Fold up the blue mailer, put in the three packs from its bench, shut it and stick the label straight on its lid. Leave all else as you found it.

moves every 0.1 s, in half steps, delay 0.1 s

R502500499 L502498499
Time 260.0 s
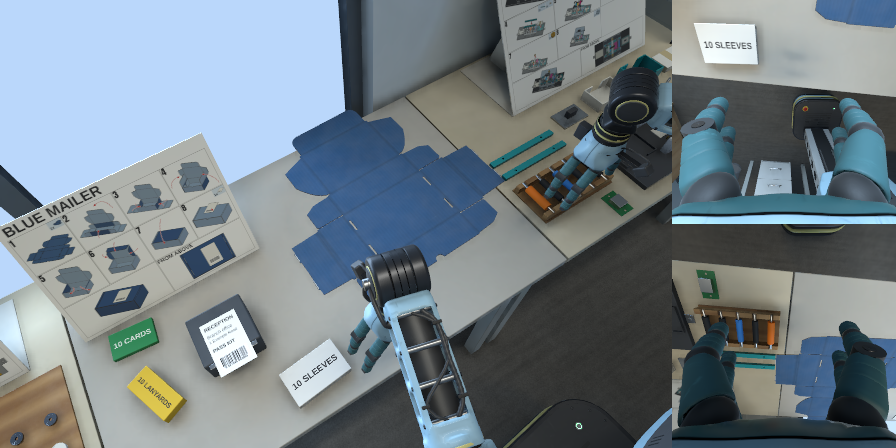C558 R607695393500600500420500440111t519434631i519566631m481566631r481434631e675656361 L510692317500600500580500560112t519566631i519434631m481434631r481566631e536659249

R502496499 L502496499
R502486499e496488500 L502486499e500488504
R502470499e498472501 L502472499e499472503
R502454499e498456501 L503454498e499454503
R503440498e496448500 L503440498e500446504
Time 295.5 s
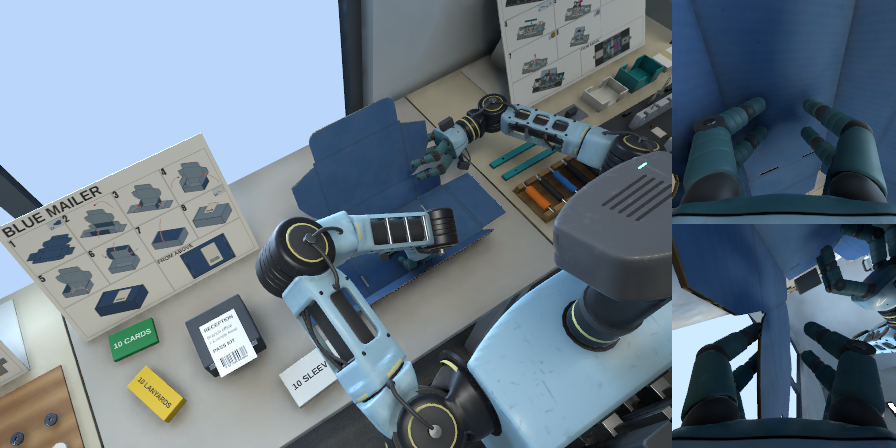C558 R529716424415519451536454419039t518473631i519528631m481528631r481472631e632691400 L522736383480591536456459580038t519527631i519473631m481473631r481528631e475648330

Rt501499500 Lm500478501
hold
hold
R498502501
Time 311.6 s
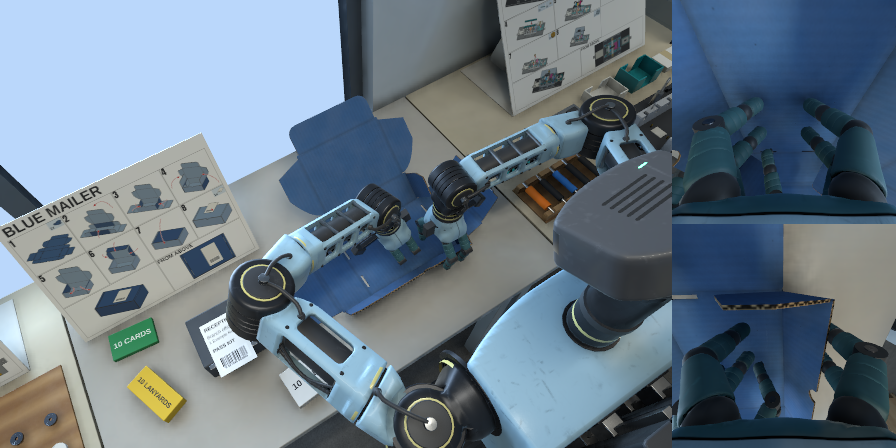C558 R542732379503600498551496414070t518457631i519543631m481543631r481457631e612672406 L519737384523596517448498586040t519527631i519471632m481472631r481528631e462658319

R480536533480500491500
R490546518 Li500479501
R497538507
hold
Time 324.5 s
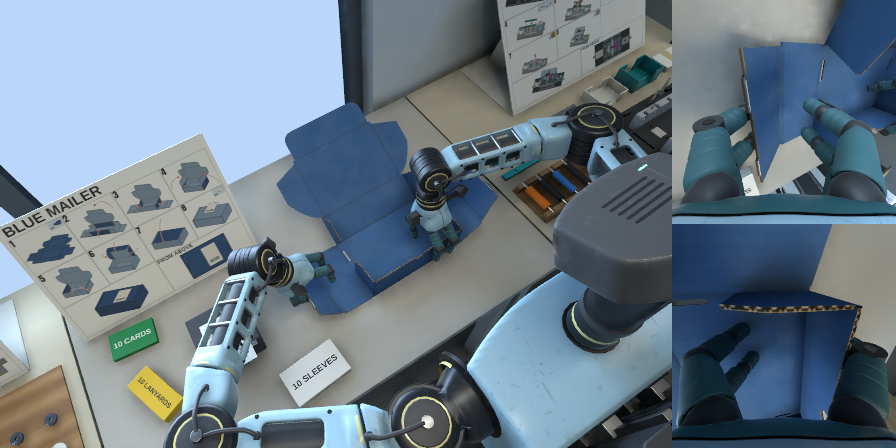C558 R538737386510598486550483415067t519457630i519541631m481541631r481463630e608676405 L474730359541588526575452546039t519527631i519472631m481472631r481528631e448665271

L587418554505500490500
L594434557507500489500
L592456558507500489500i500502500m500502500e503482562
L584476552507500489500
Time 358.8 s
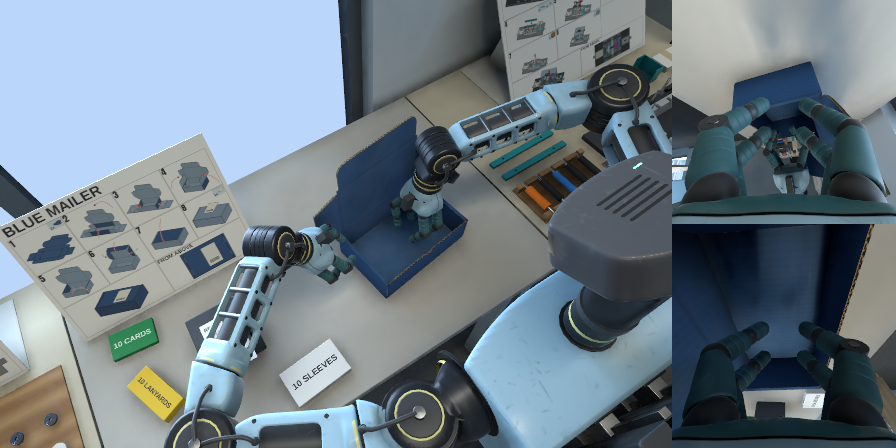C558 R526721386485598489559500420029t519477631i519523631m481523631r481476631e608655405 L487712365546582535458486590030t518523631i519477631m481478631r481522631e448668269

R499578498 L402498551492476467500e493502546
R500554500 L442498589480464468500
R503530501 L508502601482470471500
L563504583493480476500
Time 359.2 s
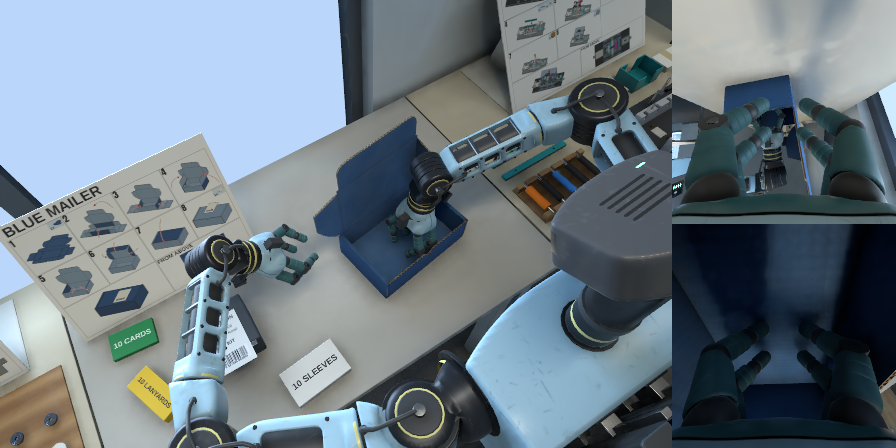C558 R525738385485598490559500420029t519477631i519523631m481523631r481476631e605661405 L467711369559570541449492586030t518523631i519477631m481478631r481522631e448669271

R506518501 L576504536501488486500
Rt499500501 L566502485501488494500
Ri500500501m500498500r500502500 L556500449499476503500
Rt500504499i500494499m500492498r500508498 L562498436498464504500
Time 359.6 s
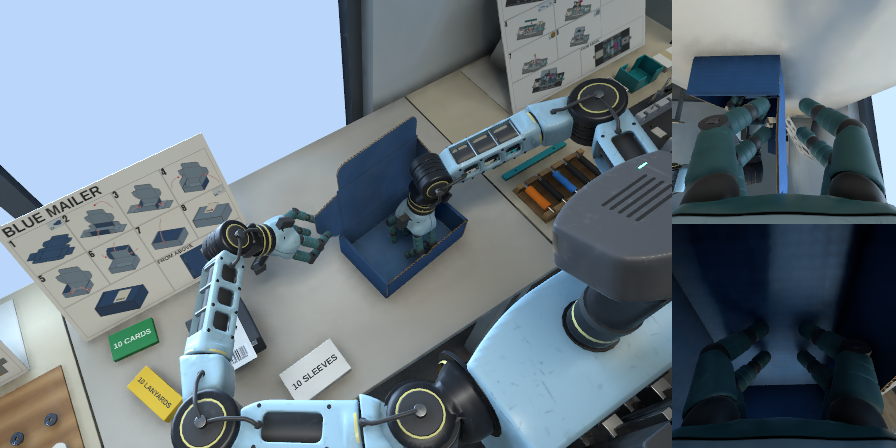C558 R525738385486598490559501419029t519477630i519523630m481523631r481476631e604661405 L476712377561565545440501580030t518523631i519477631m481477631r481522631e448670276

Rt500507498i500488497m500487496r500513496 L570498443496456505500
Rt500508498 L579498456495456503500
Rt500505499i500490498m500495498r500505498 L583496475493458504500
Rt500501501i500496500m500502501r500498501 L584496495493460504500
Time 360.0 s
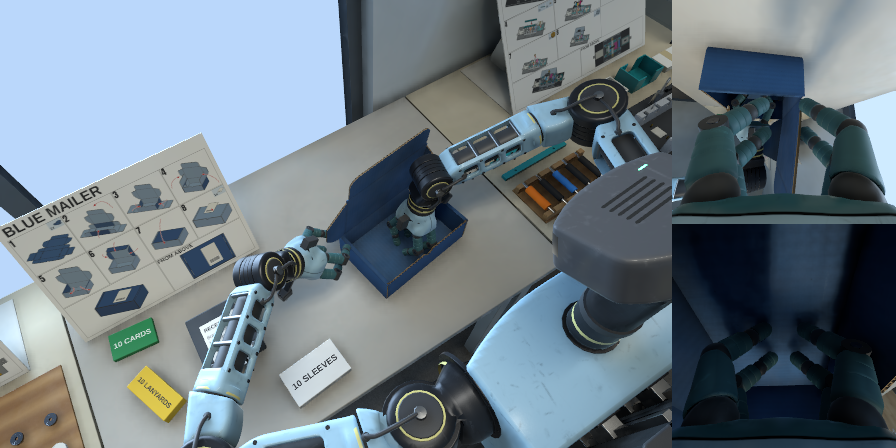C558 R525738385486599491559501419021t519481629i519519629m481513628r481487628e604661405 L485712368548567557424500565030t518523631i519477631m481477631r481527632e449668262

Rt500498502i500502502m500506502r500495502 L583494520493458504500r500494499
Rt500497502i500504502m500506502r500494502 L577496545493458504500r500493499
Rt500496502m500506502r500495502 L562496570493456504500r500492499
Ri500505502r500496501 L543496593493458504500e491500639
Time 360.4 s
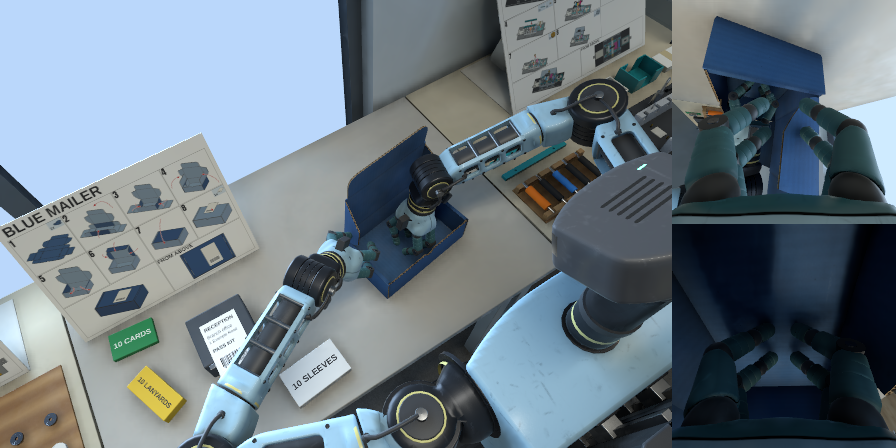C558 R525738386485599491559502419015t519483629i519515628m481516629r481484629e605661405 L498712369532571563410500544030t518523631i519477631m481477631r481527631e449668265

Rt500495502i500506503m500503501r500497501 L521496607495464503500r500493499
Rm500502500r500497501 L501496609495474503500
Ri500507503m500502500 L490498591497484502500r500499500
L487498567r500502501
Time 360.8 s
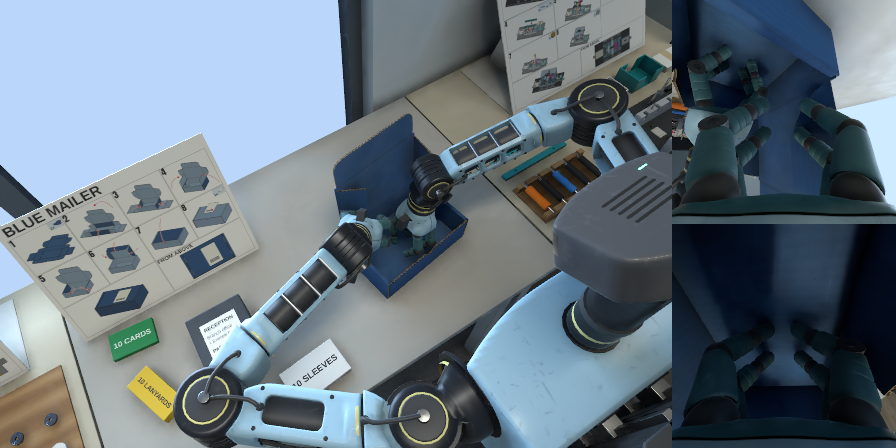C558 R525738386485598491559502419015t519483629i519514628m481520631r481480630e605661405 L502711384517574565403500525030t518523631i519477631m481477631r481518630e448668287

Rt500495502 L491500539r500504501
Rm500501500r500499500 Lr500507502
Lr500509502
Lr500511503
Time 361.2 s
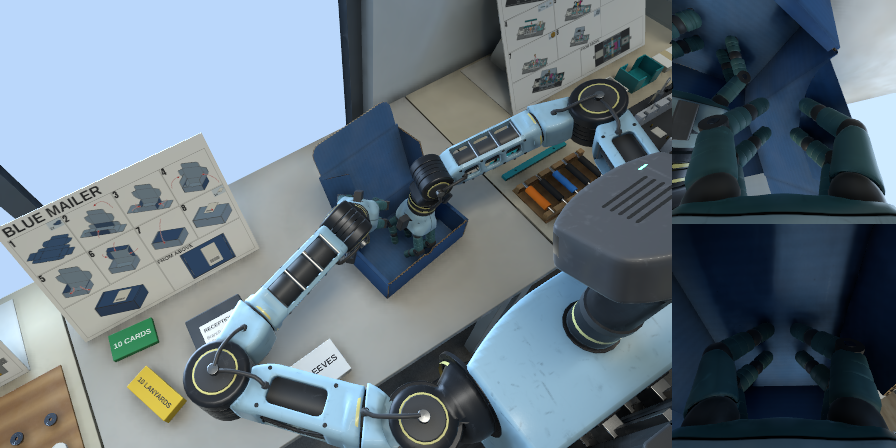C558 R525738386485599491559502419015t519483629i519514628m481521631r481479631e605661405 L500711392514574565402500521030t518523631i519477631m481477631r481515629e449668294

Lr500512503
Ri500508503 Lr500513503
Lr500513503
Lr500514502
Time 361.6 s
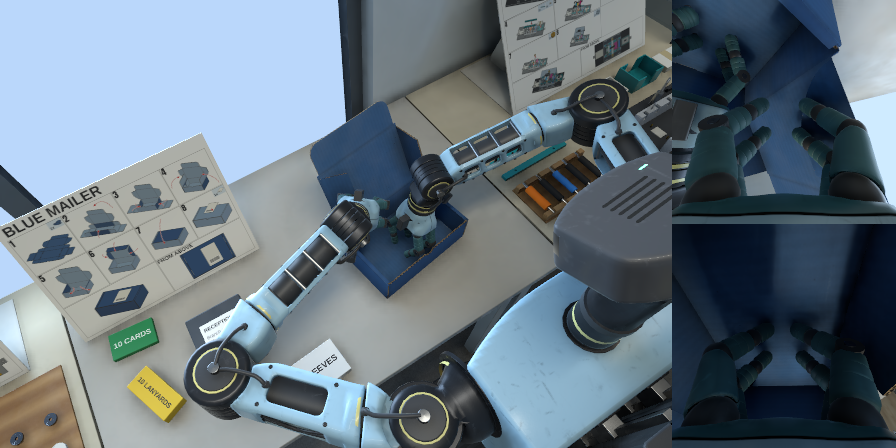C558 R525738386485598491559502419015t519483629i519514628m481521631r481478631e605662405 L500711393514574565402500521030t518523631i519477631m481477631r481518630e449668294

Lr500514502
Lr500514502
Lr500513502
Lr500513502
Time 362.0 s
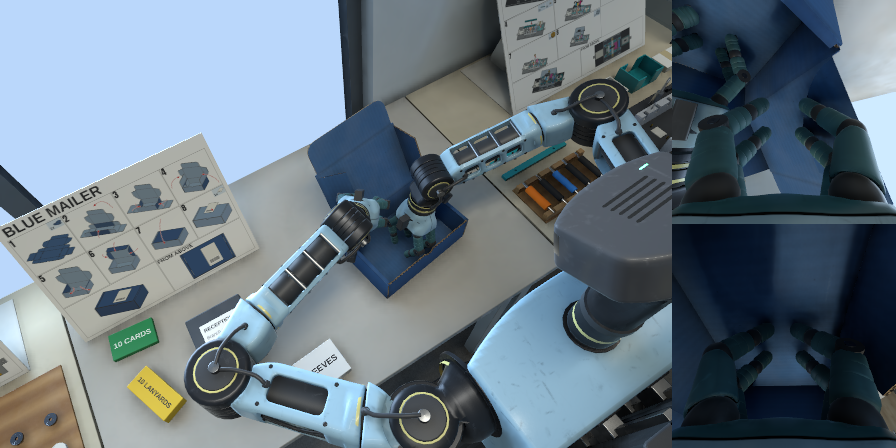C558 R525738386485598491559502419015t519483629i519514628m481522631r481478631e605662405 L501711393514574565402500522030t518523631i519477631m481477631r481521630e449668294

Rt500495502 L497502495t500506500i500494500m500494500r500519501
Rt500494502i500509503m500501500r500499500 L508502463500504500500t500518500i500482500m500482500r500533499
R504512500t500493502i500510503m500503500r500498500 L520502425497512502500t500528500i500471500m500471500r500548494e490494445
Rt500492502i500511503r500497500 L534500388483528506500t500531500i500468500m500467500r500554488e488480439
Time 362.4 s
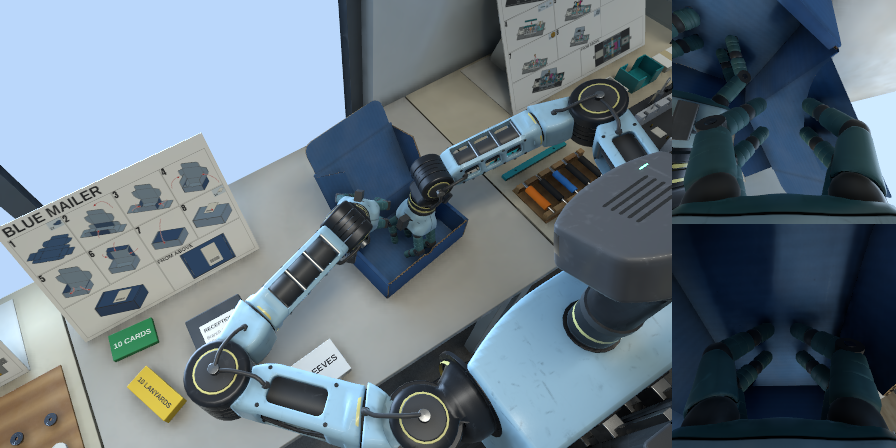C558 R525738386485598491559502419015t519483629i519514628m481522631r481478631e605662405 L501711391515574566402500522042t518530631i519471631m481472631r481531631e449668293

R503510498i500512503m500503500 L539496368466546514500r500545485
Rt500490503i500514504 L533494358453562522500t500511499i500487499r500529487
R503502501t500489503i500515504 L518492357447576528500r500512493
R504474500t500488503i500517504 L491494374449588539500r500484509
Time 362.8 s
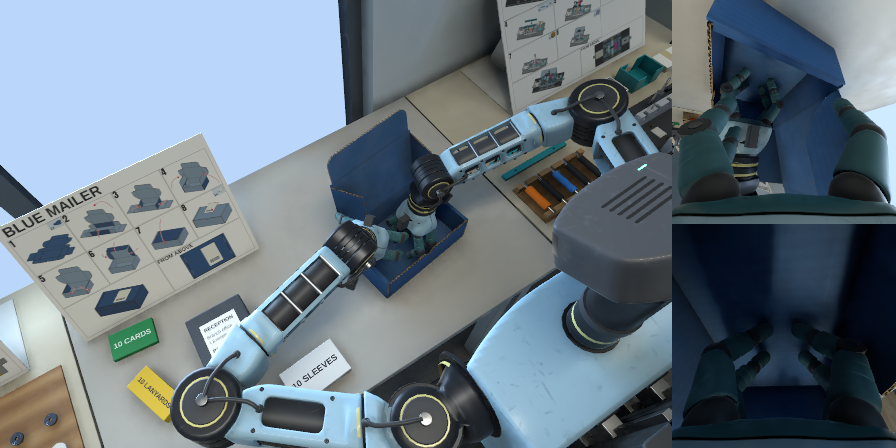C558 R525738386485599491559502419018t519482629i519516628m481525631r481476631e605662405 L506711372521583552409498541103t518560631i519441632m481441631r481585620e448665283

R506440499t500489503i500517504e514470501 L464498395453598545500r500475513
R506400499t500496501i500509502e521452499 L443502415458604549500r500476511
R512374497500498500500t500503499i500498499e524442497 L431506425462600549500
R534374493502490499500t500505499i500494499e540444497 L411512423468568540500r500493502
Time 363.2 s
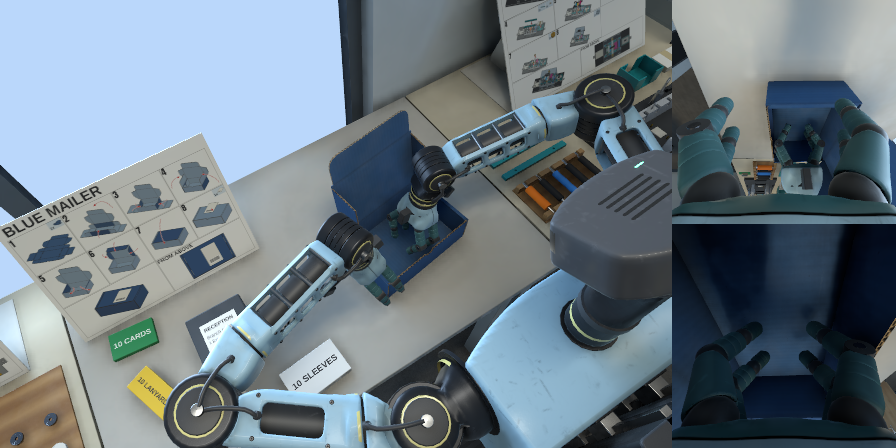C558 R525731386485598490559501419046t519470632i519532632m481525631r481475631e607658405 L501711353517597518442495581106t518561631i519439631m481439631r481568629e448661281

R562386490504480500500i500494499e563452496 L393518418477528528500
R596416488506468499500e589466497 L380520412486488516500
R620444490508462498500 L377522411492462510500
R637466501507466496500 L390520420496454505500
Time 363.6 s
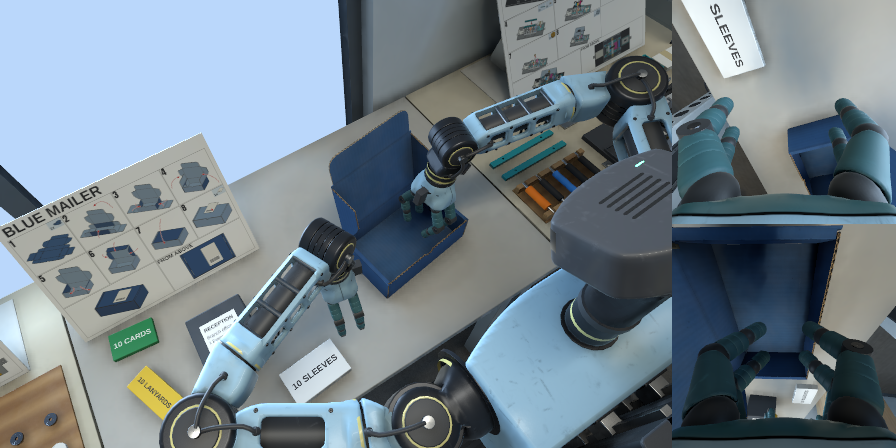C558 R533712385485599491566503425036t519474631i519527631m481525631r481475631e616649405 L485713340502600501465499594106t518561631i519439631m481439631r481562631e448661272

R643478515506476494500i500499500 L410518433497458502500
R643484530505486492500 L442512456497472502500
R641488538505494490500
R640488541505496490500
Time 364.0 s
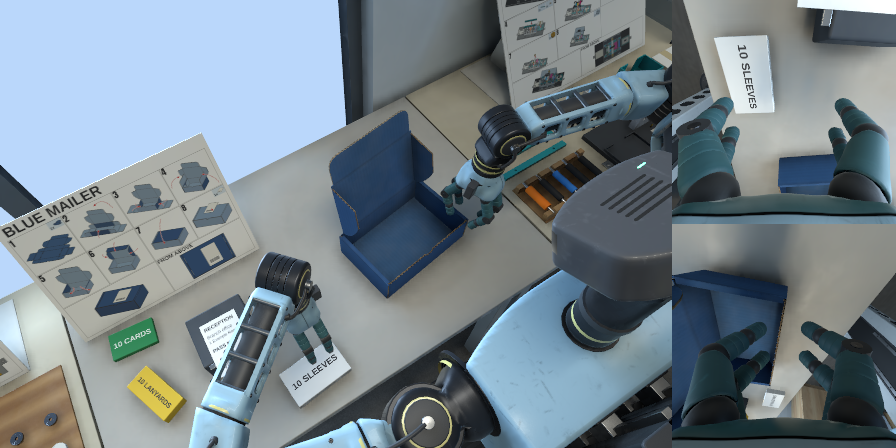C558 R555707386488599493577505436035t519475631i519526631m481525631r481475631e638650402 L469716329501600500444500583106t518561631i519439631m481439631r481561631e452664254

R641490543505498490500 L498500497
R641488543505500490500
R640488541505500490500
R638488542505500490500
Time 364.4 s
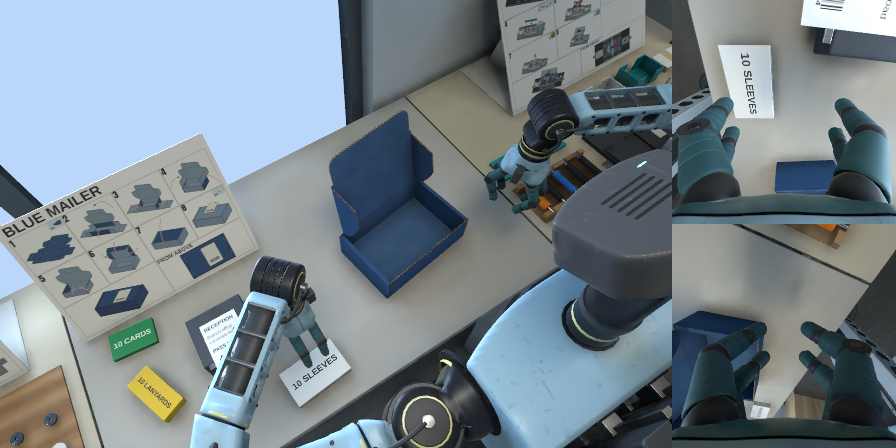C558 R575705393491600496578504438034t519475631i519525631m481525631r481475631e659656392 L467717328500600499442501582106t518561631i519439631m481439631r481561631e452664253

R636488541505500490500
R622490538505500490500
R602492529
R567496518503500493500
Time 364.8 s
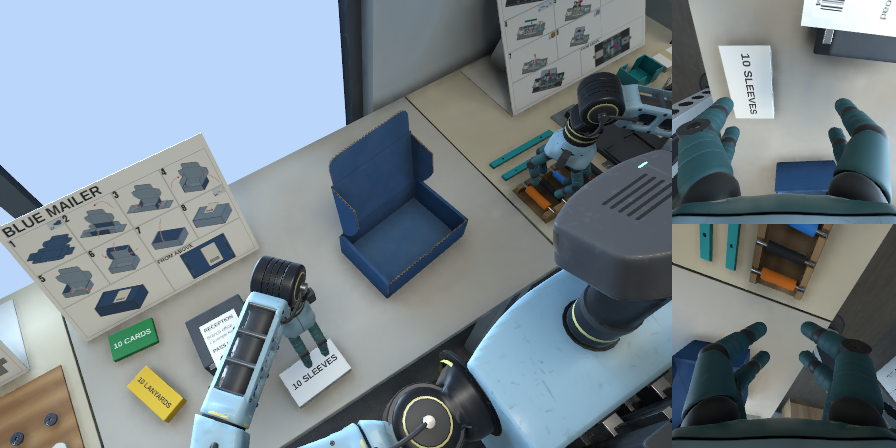C558 R597703400495600499578503438034t519475631i519525631m481525631r481475631e673663378 L467717328500600499442501582106t518561631i519439631m481439631r481561631e452664253

hold
hold
hold
hold
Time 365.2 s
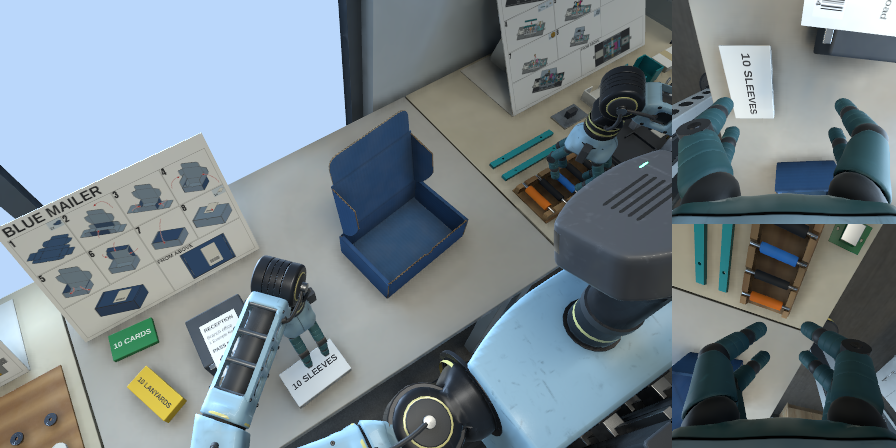C558 R608703403498600500578502438034t519475631i519525631m481525631r481475631e677666373 L467717328500600499442501582106t518561631i519439631m481439631r481561631e452664253

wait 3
R503498498 L501498497
hold
L502498496
hold
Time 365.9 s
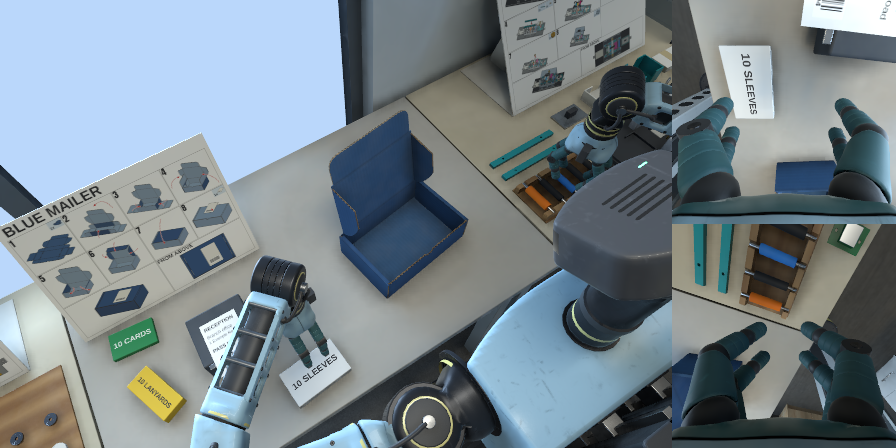C558 R608703403499600500578501438034t519475631i519525631m481525631r481475631e677666373 L467716328500600499442501582106t518561631i519439631m481439631r481561631e452664253

hold
hold
B499500500
B490499500
B477496501
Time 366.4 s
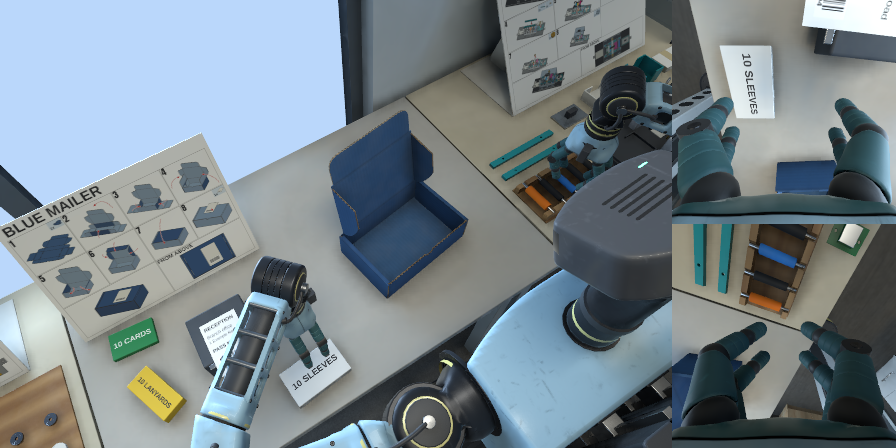C558 R608703403499600500578501438034t519475631i519525631m481525631r481475631e677666373 L467716327500600499442501582106t518561631i519439631m481439631r481561631e452664253

B466494501
B466495501
B477497500
R494502506
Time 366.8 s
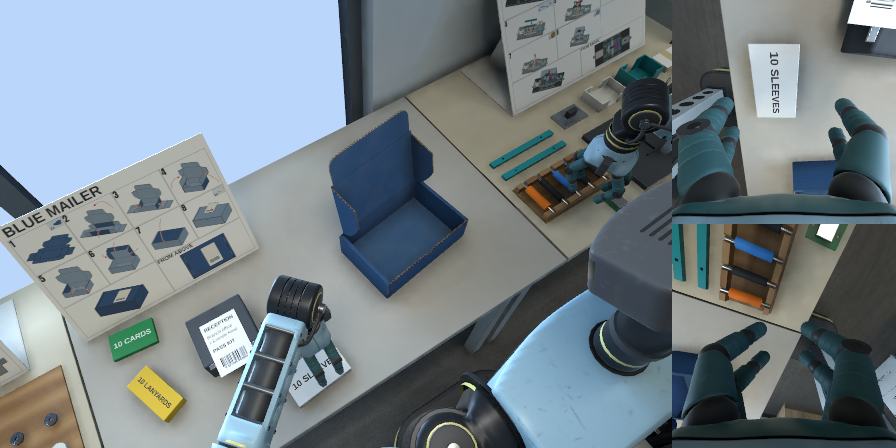C558 R616702393499600501578502438034t519475631i519525631m481525631r481475631e685666363 L476716317500600500442500582106t518561631i519439631m481439631r481561631e460664243

hold
hold
hold
L505496492
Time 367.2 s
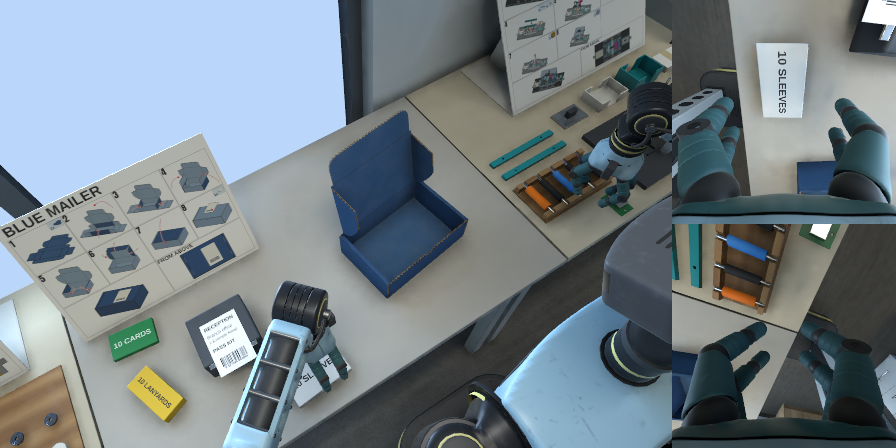C558 R616703393499600500578501438034t519475631i519525631m481525631r481475631e685666362 L476717317500600499442501582106t518561631i519439631m481439631r481561631e461664242

hold
hold
hold
hold
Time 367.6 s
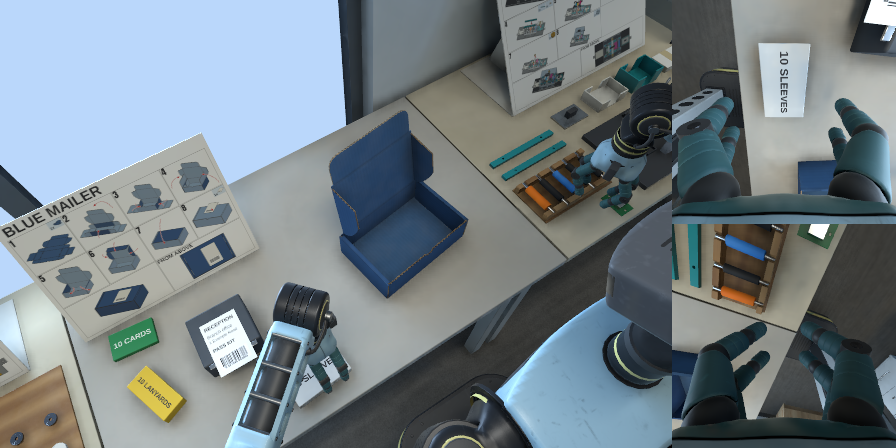C558 R617703392499600501578501438034t519475631i519525631m481525631r481475631e686666362 L476716316500600499442500582106t518561631i519439631m481439631r481561631e461664242

hold
hold
hold
hold
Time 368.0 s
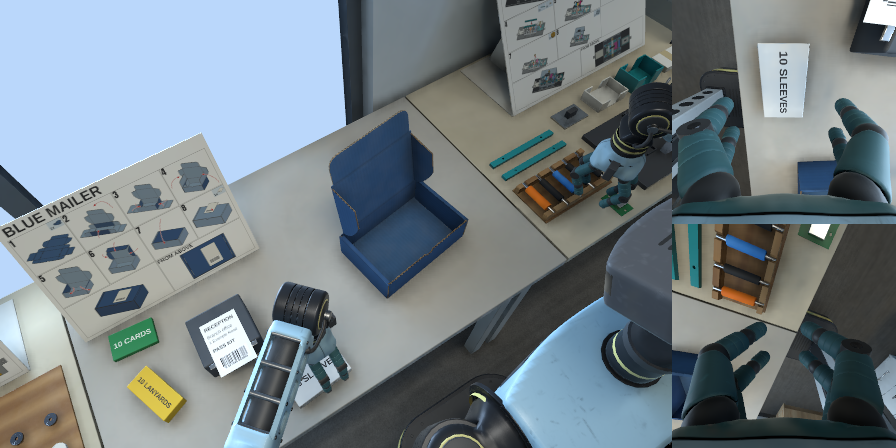C558 R617703392499600500578501438034t519475631i519525631m481525631r481475631e686666362 L476716317500600499442501582106t518561631i519439631m481439631r481561631e461664242

L501520497t500495500i500505500m500505500r500494500
L504542495
L506562494t500495500i500505500m500505500r500494500
L504572495t500495500i500505500m500504500r500494500
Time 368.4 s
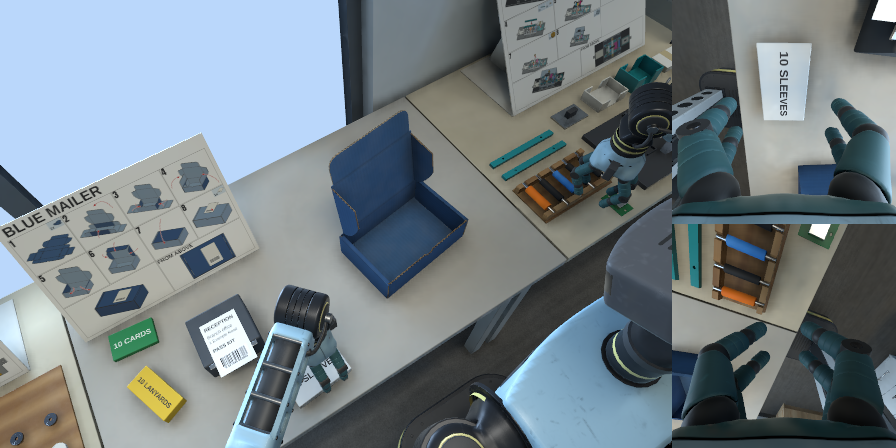C558 R617703393499600500578501438034t519475631i519525631m481525631r481475631e686666362 L476720316500600499442501582097t518557631i519443631m481443631r481556631e461664242

L502576496503500501500t500495500i500505500m500505500r500494500
L502578496t500495500i500505500r500494500
L502568496t500495500i500505500m500504500r500494500
L501556497t500495500i500505500m500505500r500494500
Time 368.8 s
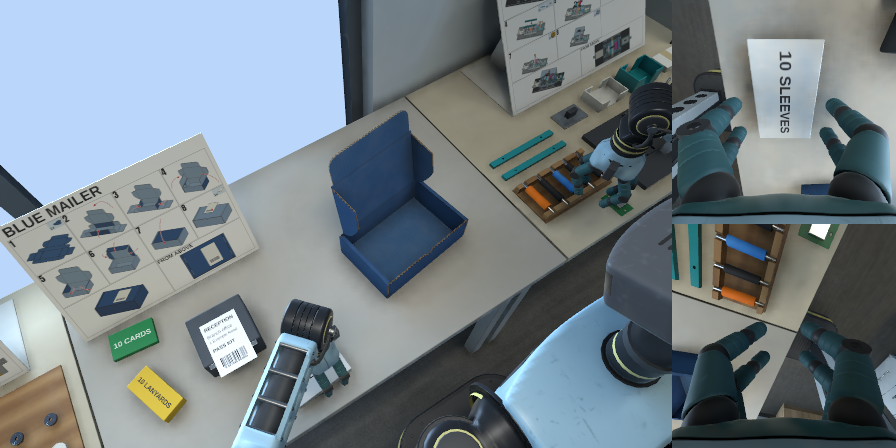C558 R617703393499600500578501438034t519475631i519525631m481525631r481475631e686666362 L477732316500600499442500582087t518551631i519448631m481447631r481551631e461666242

L501536497t500495500i500505500r500494500
Lt500495500i500505500m500505500r500499500
Lt500495500i500505500m500505500
Lt500495500i500505500m500505500
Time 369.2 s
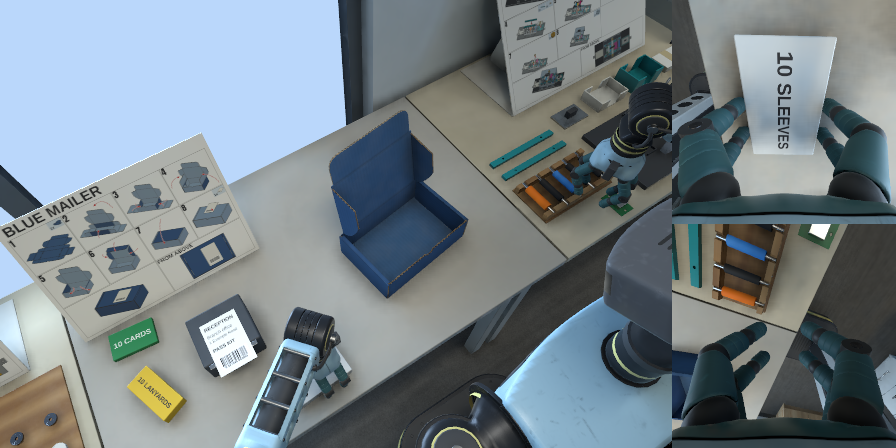C558 R617703393499600500578501438034t519475631i519525631m481525631r481475631e686666362 L477739316500600500442500582076t518545631i519454631m481452631r481545631e461667243

Lt500501500i500500499m500505500
Lt500497500i500505500r500494500
Lt500490500i500515500m500514500r500484500
Lt500483499i500524498m500522498r500475498
Lt500482498i500525497m500525497r500475497
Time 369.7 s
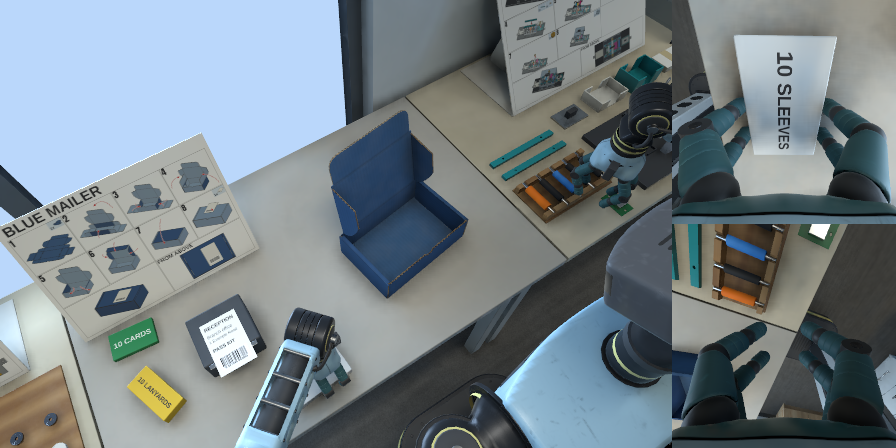C558 R617703392499600500578501438034t519475631i519525631m481525631r481475631e686666362 L477739316500600500442500582072t518544631i519456631m481456631r481544631e461667243

Li500525497
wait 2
L502462499i500526497
L502424499
L502388499
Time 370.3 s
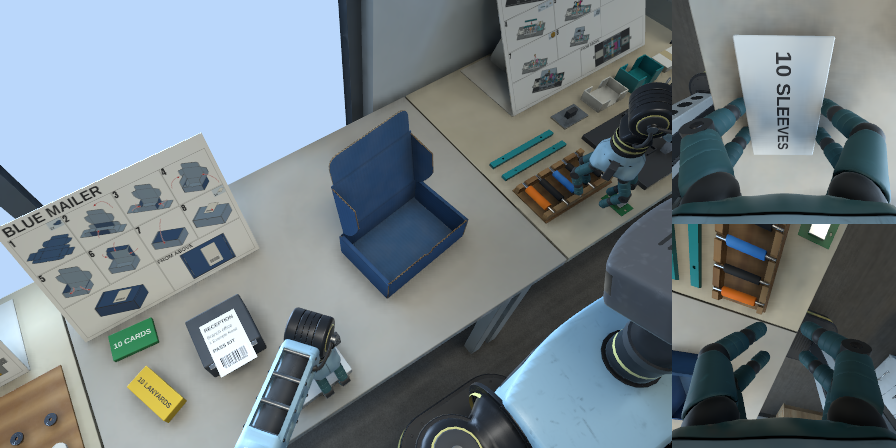C558 R617703393499600500578501438034t519475631i519525631m481525631r481475631e686666362 L477738316500600500442500582069t518542631i519457631m481456631r481542631e461667243

L504376502500506500500
L518390517500532500500
L534418536497562499500
L549454552497588499500e476484580
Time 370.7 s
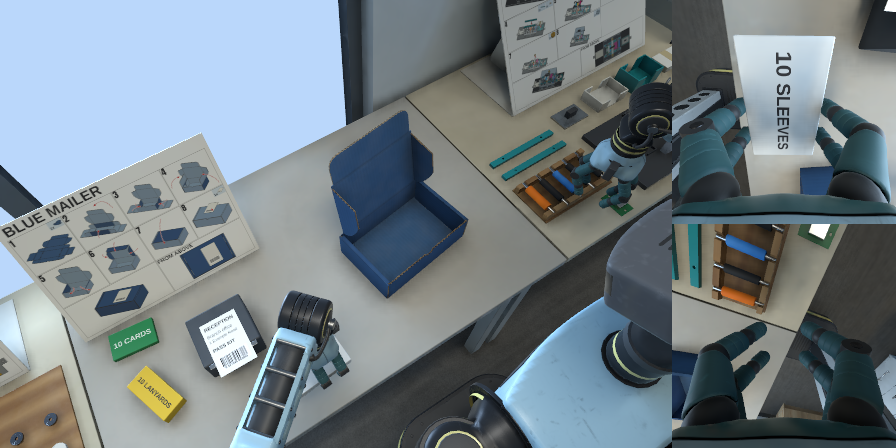C558 R617703392499600500578501438034t519475631i519525631m481525631r481475631e686666362 L477720317500600501445499584069t518542631i519457631m481456631r481542631e461665242

L557478562497604499500e478482594
L559492565500610500500
L561498566500614500500
L561498566502614499500
